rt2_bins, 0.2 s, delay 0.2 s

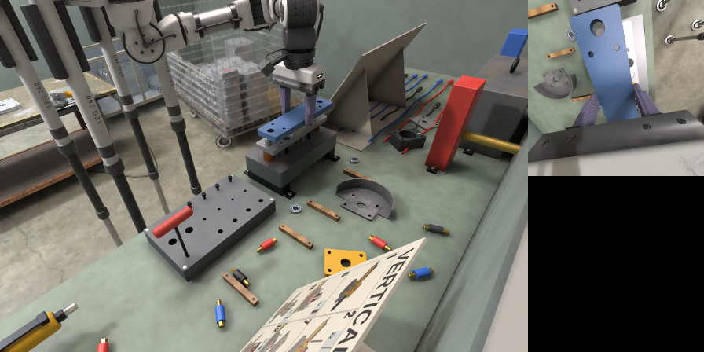R 710 -2 1014, 0 0 -100, -97 25 0, 58. Base. Camera 966 -596 1343, -41 67 -62, 87 48 -5

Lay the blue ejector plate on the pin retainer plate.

0 125 131 126 128 128 128 152 128 128 128
